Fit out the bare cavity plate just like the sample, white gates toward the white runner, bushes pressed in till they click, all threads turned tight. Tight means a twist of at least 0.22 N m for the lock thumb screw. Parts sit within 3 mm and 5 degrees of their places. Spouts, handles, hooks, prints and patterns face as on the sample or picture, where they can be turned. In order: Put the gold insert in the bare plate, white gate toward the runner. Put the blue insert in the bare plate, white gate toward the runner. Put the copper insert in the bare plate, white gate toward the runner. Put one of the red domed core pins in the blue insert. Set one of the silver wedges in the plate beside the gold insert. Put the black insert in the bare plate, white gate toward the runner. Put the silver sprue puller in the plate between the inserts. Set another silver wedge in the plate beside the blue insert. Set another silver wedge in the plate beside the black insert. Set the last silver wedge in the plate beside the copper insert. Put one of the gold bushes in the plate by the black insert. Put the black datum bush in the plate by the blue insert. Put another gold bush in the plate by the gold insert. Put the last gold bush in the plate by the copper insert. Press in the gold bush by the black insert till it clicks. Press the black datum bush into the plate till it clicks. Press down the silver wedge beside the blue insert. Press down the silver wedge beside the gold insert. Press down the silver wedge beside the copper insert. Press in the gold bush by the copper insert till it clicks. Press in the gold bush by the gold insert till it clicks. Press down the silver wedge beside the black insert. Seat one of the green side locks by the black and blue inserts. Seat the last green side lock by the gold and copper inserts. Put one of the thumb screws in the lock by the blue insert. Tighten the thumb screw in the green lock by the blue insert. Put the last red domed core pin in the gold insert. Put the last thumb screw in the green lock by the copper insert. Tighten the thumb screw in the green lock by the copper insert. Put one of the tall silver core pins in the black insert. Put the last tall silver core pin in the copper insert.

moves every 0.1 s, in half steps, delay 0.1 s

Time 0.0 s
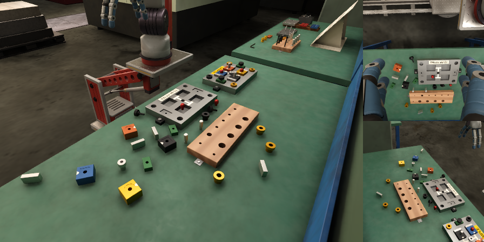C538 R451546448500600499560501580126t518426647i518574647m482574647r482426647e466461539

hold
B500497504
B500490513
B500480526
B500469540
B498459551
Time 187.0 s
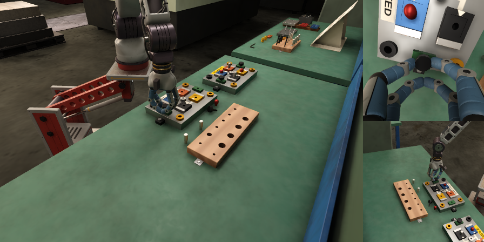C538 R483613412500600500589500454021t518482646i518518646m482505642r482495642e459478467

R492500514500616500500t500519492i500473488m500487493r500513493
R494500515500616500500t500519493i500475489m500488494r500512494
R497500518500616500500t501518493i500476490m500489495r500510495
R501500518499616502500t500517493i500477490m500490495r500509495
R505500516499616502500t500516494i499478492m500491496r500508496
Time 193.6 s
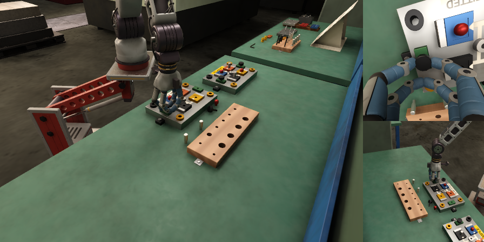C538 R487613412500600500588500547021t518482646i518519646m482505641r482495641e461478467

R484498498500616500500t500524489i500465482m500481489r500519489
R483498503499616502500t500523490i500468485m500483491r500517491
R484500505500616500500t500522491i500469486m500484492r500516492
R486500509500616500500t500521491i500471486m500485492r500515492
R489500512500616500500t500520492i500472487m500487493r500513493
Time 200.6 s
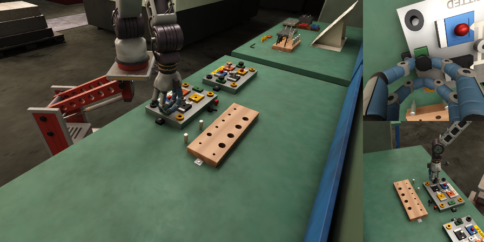C538 R488614412500600500583500556021t518482646i518519646m482505641r482495641e462478467

R484498498502616501500t500518492i500473487m500489494r500511494
R483498503499616502500i500474488m500490495r500511495
R484498505499616502500t500519492m500489495
R484498508500616500500i500473487m500489494r500511494
R487498511500616500500
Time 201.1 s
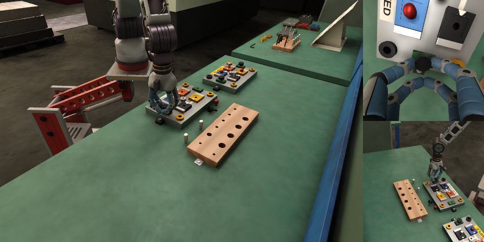C538 R483614412500600500583500445021t518481646i518518646m482506642r482494641e459478467

R489498515502616501500
R493498517502616501500i500474488r500511495
R497498518500618500500
R501498518500616500500
R505498516502616501500
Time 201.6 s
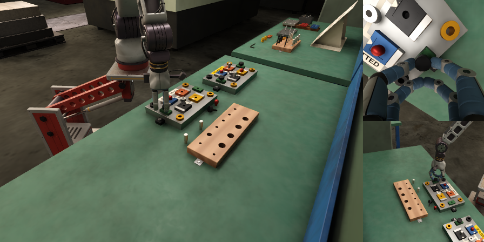C538 R481614416500600500501500400021t518481646i518518646m482505641r482494641e458476469

R508498516502616501500
R512498514499616502500
R515498511499616502500
R517498507500616500500
R518498503500616500500
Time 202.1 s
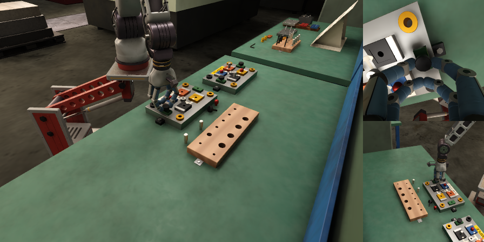C538 R484614420500600500408500461021t518481646i518518646m482505641r482494641e459475471

R517498500500616500500
R518498496500616500500
R518498493499616502500
R514498491499608502500
R508498493500568500500
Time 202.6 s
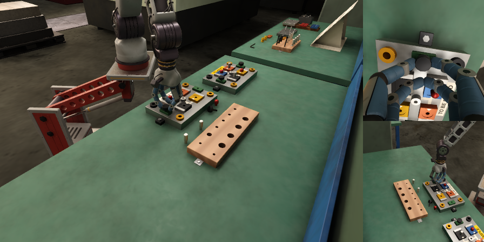C538 R488614420500600500421500562021t518481646i518519646m482505641r482494641e462476471

R502498497500526500500
Ri500474488m500490495r500510495
hold
R500498500500498500500t500514495i500480492m500492496r500508496
R500498500500492500500t500505499i500493498m500497499r500503499
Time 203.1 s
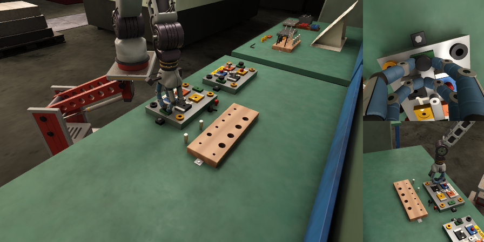C538 R489614419500600500436500577021t518481646i518519646m482506641r482494641e462477470

R499498502500480500500t500499500i500500501m500501500r500499500
R494498505500442500500i500500499
R487500508500406500500i500500499r500499500
R484500508500388500500t500499500m500501500
R482500504501384498500t500497500i500502500m500503500r500498500
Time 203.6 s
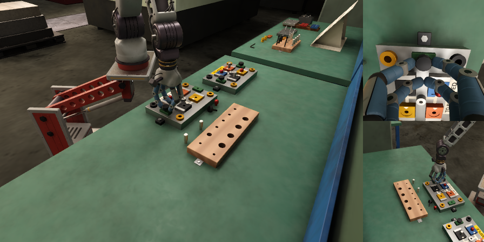C538 R487614420500600500411500545026t518480646i518521647m482507642r482493642e461476471

R483500500500384497500t500494500i500505500m500510502r500490502
R482500497500384497500t500494500i500505500m500513503r500486503
R483500493500384500500t500498500i500503500m500513504r500487504
R485500489500384500500m500509503r500491503
R489500487500382500500r500495502
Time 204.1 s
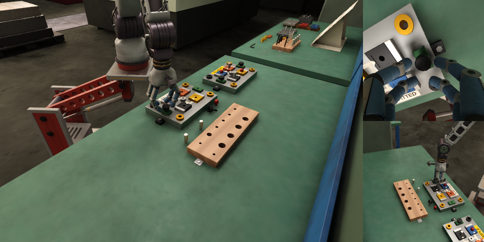C538 R483614420500600500418500443037t518473647i518526647m482519645r482480645e459475471

R492500484501384498500m500503501r500497501
R496502482501384498500
R499500482500384497500
R503500482498384499500m500501500
R506500485500384500500
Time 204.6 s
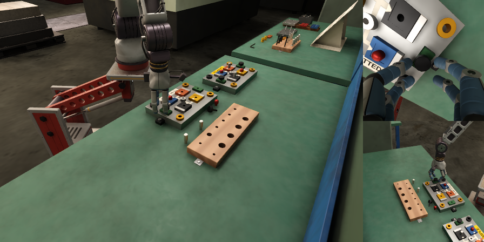C538 R481614415500600500512500401036t518474647i518526647m482525647r482475647e458476469

R511500485500384500500
R514500488501384498500
R516500492501384498500
R516500495498384499500
R517500497498384499500
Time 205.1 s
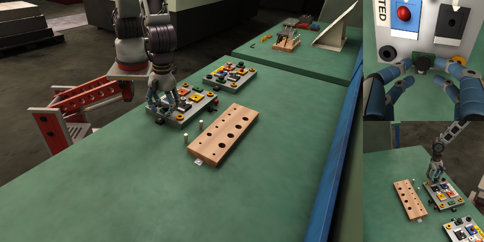C538 R484614412500600501593500464036t518474647i518526647m482525647r482475647e460478467

R516500502501384498500
R516500505501384498500
R516500509500384500500
R513500512498384499500
R511500515500384497500
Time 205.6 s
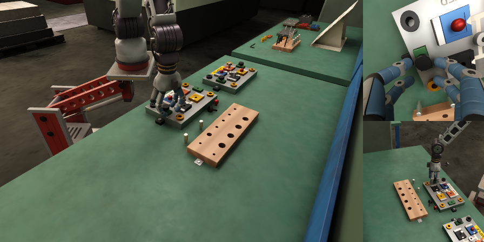C538 R489614413500600500568500573036t518474647i518526647m482525647r482475647e462478467

R505500516501384498500
R503500517500392500500
R500500510500432500500
R500500503500474500500
R500500500
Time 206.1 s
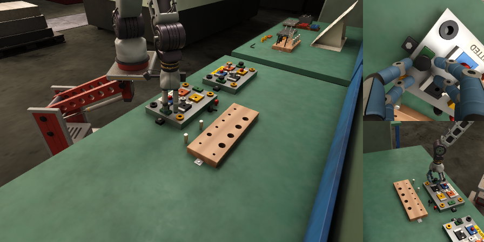C538 R490614416500600500491500600036t518474647i518526647m482525647r482475647e462478469

hold
Rt500502500i500498500m500498500r500502500
R500500500500502500500t500505500i500495500m500494500r500506500
R500500500500504500500t500508500i500492500m500491500r500509500
R500500500500506500500t500510500i500490500m500495500r500506500
R501500498500512500500t500502500i500495500m500494500r500506500
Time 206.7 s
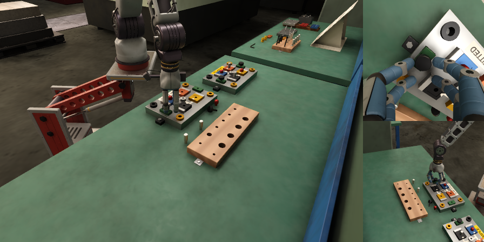C538 R490614416500600500492500600027t518479647i518522647m482521647r482480647e462478469

R501500496500528500500t500508497i500490496m500490496r500510496
R500500493500548500500t500524488i500467483m500468483r500531483
R497500488500576500500t501536478i500452466m500456467r500544467
R493500485500600500500t501539475i500450462m500462469r500538469
R491498486499612502500i500449462m500463471r500537471
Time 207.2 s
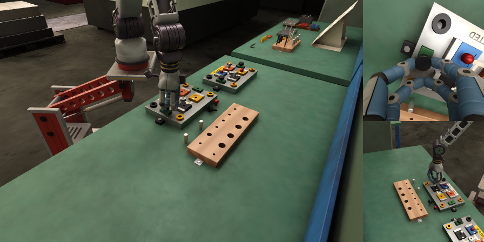C538 R489614414501600500538500593020t518482646i518518646m482505641r482496641e462478468

R488498489500614503500t500538476i500449461m500463471r500537470
R486498492502616501500m500463470
R485498494500616500500
R484498498499614502500
R484498501500614503500
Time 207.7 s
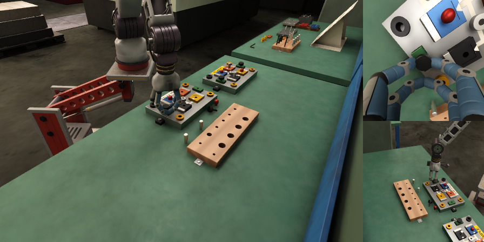C538 R486614411501600500597499523020t519482646i518518646m482505641r482496641e461479466

R484498505502616501500
R486498509500616500500
R489498512500616500500
R491498513500610500500
R495498511500588500500
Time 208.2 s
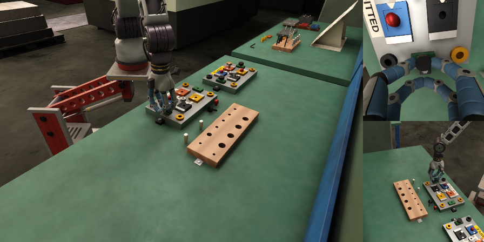C538 R482614413500600500567500426020t518482646i518518646m482505641r482496641e459477467

R499498509502566501500
R500498507502554501500
R501498508500552500500
R501498508500552500500
R502498507500552500500
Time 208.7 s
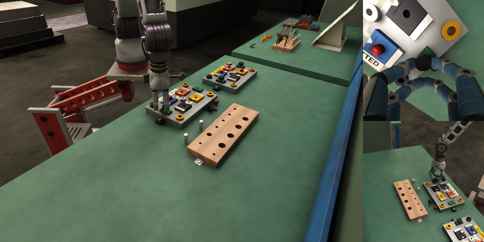C538 R481614416500600500509500400020t519482646i518518646m482505641r482496641e458476469

R502498507500552500500
R502498507500550500500
R505498506500550500500
R505498506500552500500
R505498506500552500500
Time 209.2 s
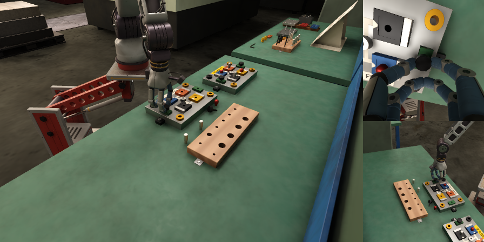C538 R481614418500600500458500409020t518482646i518518646m482505641r482496641e458476470

R505498506500550500500
R505498504500538500500
R503498502500526500500
R502498501500520500500
R502498501500518500500
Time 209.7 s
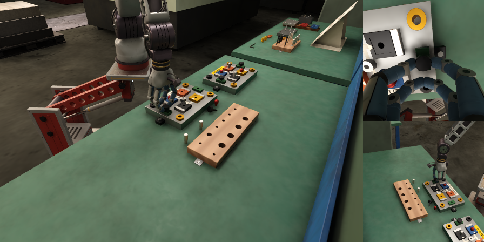C538 R482614419500600500431500428020t518482646i518518646m482505641r482496641e459476471

R500500500500494500500
hold
hold
hold
hold
R503498500500516500500
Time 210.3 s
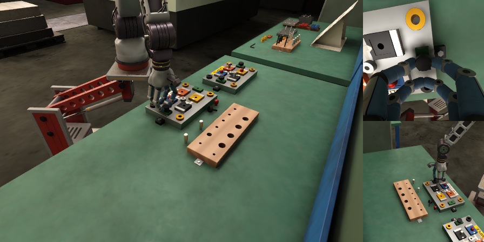C538 R482614419499600500430500429020t519483646i518518646m482505641r482496641e459476471

R504498501498532499500
R503498500498524499500
hold
hold
R503496500500512500500
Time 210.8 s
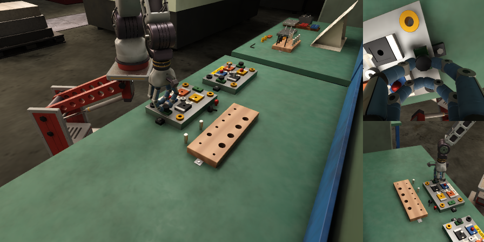C538 R483614420500600500420500440020t518482646i518518646m482505641r482496641e459476471

R504496501500526500500
R506498499500538500500
R507498500498548499500
R509498501498552499500
R507498500500552500500
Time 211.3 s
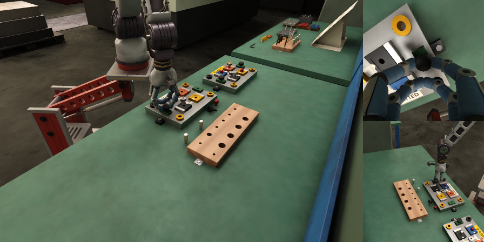C538 R484614420500600500406500466020t518482646i518518646m482505641r482496641e460476471

R508496499500552500500
R508496499500554500500
R508498499500554500500
R507498498500552500500
R507498498497540500500
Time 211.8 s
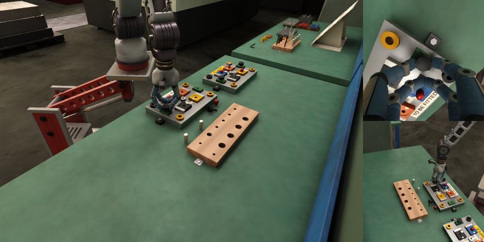C538 R486614420500600501401500513020t517482646i518518646m482505641r482496641e461476471

R499500502500490500500
hold
hold
hold
hold
R501498498500518500500
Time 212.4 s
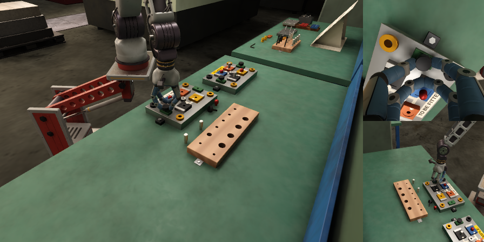C538 R486614421500600501401500513020t518483646i518518646m482505641r482496641e461476471

R504498498497532500500
R504498498497526500500
hold
hold
hold
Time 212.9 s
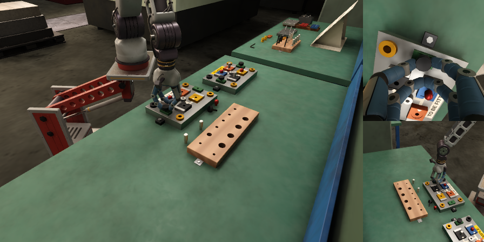C538 R487614420500600500404500527020t517482646i518518646m482505641r482496641e461476471

hold
R500498500500504500500t501521490i500469485m500479487r500521487
Rt500499500i500499500m500499500r500501500
Ri500500501m500500501r500500501
R500498500500504500500i500500499m500500499r500500499
R500494500500502500500t500500499i500500499m500500499r500500499
R500486500500498500500m500500499r500500499
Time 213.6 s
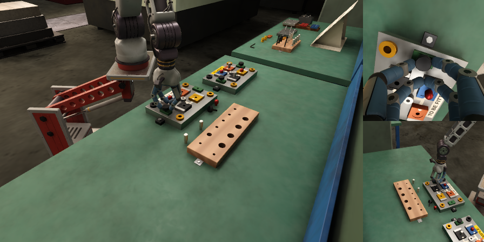C538 R487614420500600500404500529025t516480646i518521647m482507642r482494642e461476472

R506468502500494500500t500496499i500503499m500504500r500496500
R516456505500484500500t501491501i500508500m500514503r500485503
R535462510500452500500t502489501i500511501m500520504r500480504
R548476515500418500500t502488501i500512501m500521504r500478504
R550488517500402500500m500516502r500484502
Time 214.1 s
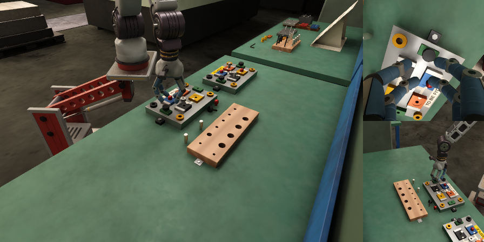C538 R490606421500600499401500511040t517471646i518528646m482519644r482482645e460473477

R544494515501398498500t500496500i500504500r500490501
R541498512503398500500
R541498512501396498500m500502500
R539500511501396498500
R539500511500396500500m500501500r500499500
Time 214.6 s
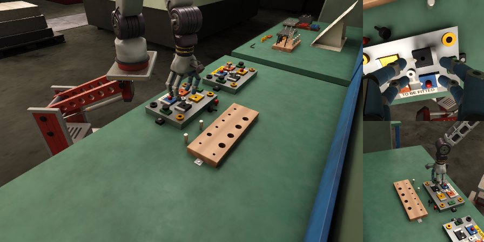C538 R504604426500600500440500420055t518464647i518535647m482535646r482465647e466474479

R541500512500396500500
R538500513501396498500
R538500513501396498500
R538500513501396498500
R539500514501396498500
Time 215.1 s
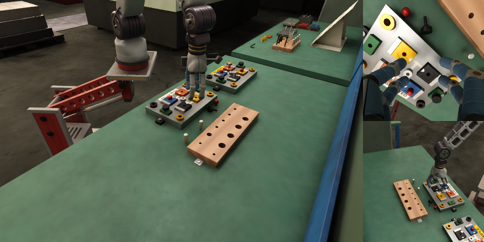C538 R513604429500600500523500403055t518464647i518535647m482535646r482465647e470475480

R539500511501396498500
R539502511500396500500
R539502511500396500500
R541502512501398498500
R541502512501398498500
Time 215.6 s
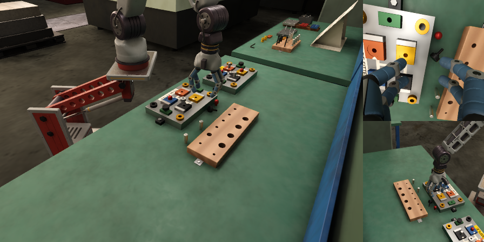C538 R525604432500600500596500473055t518464647i518535647m482535646r482465647e477477481

R538506513501396498500
R539508514501396498500
R545516513500398500500
R549524514500406500500
R536536512500436500500
